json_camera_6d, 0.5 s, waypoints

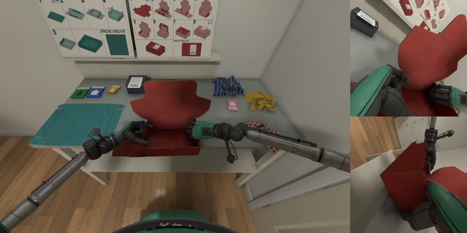R 97 80 650, -12 5 99, -99 1 -12, 3, tips 14 38 123, 20 56 123, 4 57 123, -12 57 121, -28 60 109. L -119 69 597, 98 15 11, -4 75 -66, 55, tips 20 9 123, 16 -79 126, 6 -43 67, -9 -40 60, -21 -40 54. Base. Head 0 45. Camera 1363, 0 -66 -75
{"right": {"position": [0.097, 0.080, 0.650], "rotation": [0.021, 0.998, -0.051, -0.992, 0.014, -0.123], "gripper": 0.003, "thumb": [0.014, 0.038, 0.123], "index": [0.020, 0.056, 0.123], "middle": [0.004, 0.057, 0.123], "ring": [-0.012, 0.057, 0.121], "little": [-0.028, 0.060, 0.109]}, "left": {"position": [-0.119, 0.069, 0.597], "rotation": [0.186, -0.646, -0.740, -0.038, 0.748, -0.662], "gripper": 0.055, "thumb": [0.020, 0.009, 0.123], "index": [0.016, -0.079, 0.126], "middle": [0.006, -0.043, 0.067], "ring": [-0.009, -0.040, 0.060], "little": [-0.021, -0.040, 0.054]}, "base": [0.000, 0.000, 0.000], "head": [0.001, 0.787]}

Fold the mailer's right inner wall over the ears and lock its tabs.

{"right": {"position": [0.097, 0.095, 0.660], "rotation": [0.025, 0.998, -0.064, -0.993, 0.017, -0.118], "gripper": 0.000, "thumb": [0.018, 0.063, 0.112], "index": [0.021, 0.051, 0.121], "middle": [0.005, 0.054, 0.122], "ring": [-0.012, 0.054, 0.120], "little": [-0.028, 0.060, 0.109]}, "left": {"position": [-0.118, 0.073, 0.605], "rotation": [0.187, -0.647, -0.739, -0.036, 0.747, -0.664], "gripper": 0.057, "thumb": [0.009, 0.009, 0.122], "index": [0.014, -0.081, 0.125], "middle": [0.006, -0.043, 0.067], "ring": [-0.009, -0.040, 0.059], "little": [-0.021, -0.040, 0.055]}, "base": [0.000, 0.000, 0.000], "head": [0.001, 0.787]}
